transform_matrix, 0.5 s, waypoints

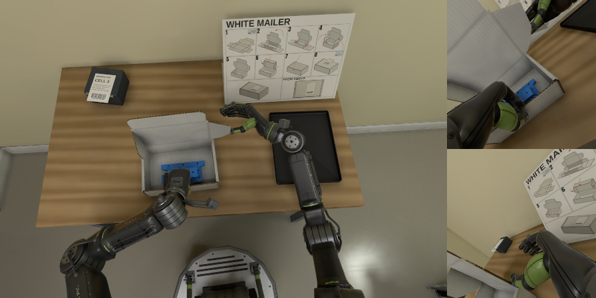R 608 -71 132, 1 98 -18, 100 -1 0, 54, tips 15 13 124, 21 82 125, 4 82 125, -13 82 122, -28 84 110. L 427 77 57, 1 0 -100, -100 8 -1, 0, tips 15 -38 124, 21 -50 125, 5 -49 125, -13 -48 122, -27 -49 109. Base. Camera 208 -12 938, 35 -5 -93, -13 -99 0
right matrix: 0.000 1.000 0.010 0.608 0.182 -0.010 0.983 -0.071 0.983 0.002 -0.182 0.132; gripper: 0.054; thumb: 0.015 0.013 0.124; index: 0.021 0.082 0.125; middle: 0.004 0.082 0.125; ring: -0.013 0.082 0.122; little: -0.028 0.084 0.110
left matrix: -0.079 -0.997 0.009 0.427 -0.997 0.079 0.003 0.077 -0.003 -0.009 -1.000 0.057; gripper: 0.000; thumb: 0.015 -0.038 0.124; index: 0.021 -0.050 0.125; middle: 0.005 -0.049 0.125; ring: -0.013 -0.048 0.122; little: -0.027 -0.049 0.109
base: 0.000 0.000 0.000

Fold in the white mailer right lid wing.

right matrix: 0.001 1.000 0.007 0.571 0.181 -0.007 0.984 -0.035 0.984 0.000 -0.181 0.131; gripper: 0.056; thumb: 0.015 0.011 0.124
left matrix: -0.078 -0.997 -0.001 0.426 -0.997 0.078 0.008 0.078 -0.008 0.001 -1.000 0.049; thumb: 0.019 -0.071 0.107; index: 0.019 -0.031 0.116; middle: 0.005 -0.042 0.121; ring: -0.012 -0.043 0.119
